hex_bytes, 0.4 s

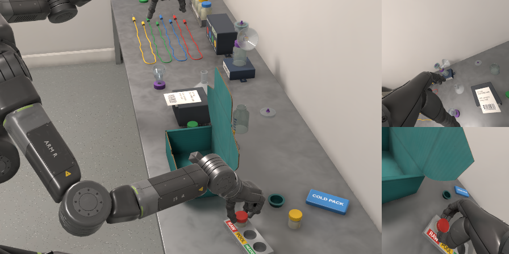R 133 961 1004, 0 100 0, 81 0 58, 30, tips 15 23 124, 24 68 126, 6 68 126, -10 42 56, -22 42 51. L -75 654 1599, 0 100 0, -85 0 -52, 96, tips 15 12 123, 24 -105 124, 6 -106 125, -10 -40 66, -21 -39 60. Base. Camera 1009, 0 57 82, 100 0 0

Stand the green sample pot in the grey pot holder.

81F7A05778008008008007FC7728037FC89D8018008927FE80280D8367FB7F380D800800800800800800000800800800800800800800800800800800800800800800800800800
